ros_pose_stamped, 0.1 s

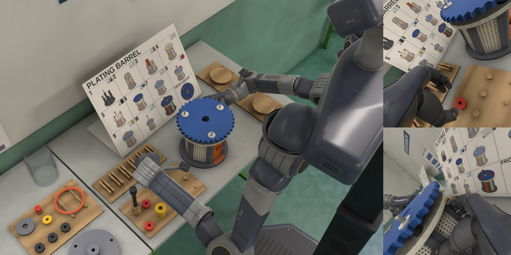R 456 -34 85, -40 91 -14, 92 40 0, 87, tips 15 -7 125, 21 95 125, 4 95 125, -13 95 121, -28 91 108. L 452 248 74, -2 -4 -100, -73 69 -1, 39, tips 15 -20 124, 24 -74 125, 6 -74 125, -10 -40 66, -22 -39 60. Base. Camera -102 819 1331, 37 -50 -78, -79 -61 2
right_pose: {position: {x: 0.4557, y: -0.0343, z: 0.0850}, orientation: {x: -0.414, y: -0.632, z: -0.358, w: 0.548}}
right_gripper: {position: 0.0866}
right_thumb: {thumb_x: 0.0148, thumb_y: -0.0065, thumb_z: 0.1246}
right_index: {index_x: 0.0208, index_y: 0.0950, index_z: 0.1253}
right_middle: {middle_x: 0.0041, middle_y: 0.0952, middle_z: 0.1254}
right_ring: {ring_x: -0.0128, ring_y: 0.0950, ring_z: 0.1215}
right_little: {little_x: -0.0280, little_y: 0.0915, little_z: 0.1084}
left_pose: {position: {x: 0.4522, y: 0.2483, z: 0.0740}, orientation: {x: 0.396, y: -0.918, z: 0.013, w: 0.016}}
left_gripper: {position: 0.0389}
left_thumb: {thumb_x: 0.0149, thumb_y: -0.0198, thumb_z: 0.1242}
left_index: {index_x: 0.0238, index_y: -0.0738, index_z: 0.1251}
left_middle: {middle_x: 0.0062, middle_y: -0.0737, middle_z: 0.1251}
left_ring: {ring_x: -0.0096, ring_y: -0.0400, ring_z: 0.0661}
left_little: {little_x: -0.0216, little_y: -0.0393, little_z: 0.0597}
base: {forward: 0.0000, left: 0.0000, turn_left: 0.000}

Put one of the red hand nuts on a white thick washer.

right_pose: {position: {x: 0.4562, y: -0.0336, z: 0.0849}, orientation: {x: -0.416, y: -0.630, z: -0.360, w: 0.547}}
right_gripper: {position: 0.0718}
right_thumb: {thumb_x: 0.0159, thumb_y: 0.0269, thumb_z: 0.1268}
right_index: {index_x: 0.0206, index_y: 0.0779, index_z: 0.1262}
right_middle: {middle_x: 0.0041, middle_y: 0.0865, middle_z: 0.1250}
right_ring: {ring_x: -0.0126, ring_y: 0.0908, ring_z: 0.1221}
right_little: {little_x: -0.0280, little_y: 0.0918, little_z: 0.1089}
left_pose: {position: {x: 0.4519, y: 0.2484, z: 0.0566}, orientation: {x: 0.419, y: -0.908, z: 0.003, w: 0.000}}
left_thumb: {thumb_x: 0.0150, thumb_y: -0.0199, thumb_z: 0.1244}
left_index: {index_x: 0.0238, index_y: -0.0739, index_z: 0.1251}
left_middle: {middle_x: 0.0061, middle_y: -0.0735, middle_z: 0.1253}
left_ring: {ring_x: -0.0097, ring_y: -0.0404, ring_z: 0.0659}
left_little: {little_x: -0.0215, little_y: -0.0394, little_z: 0.0597}
base: {forward: -0.0002, left: 0.0001, turn_left: 0.000}
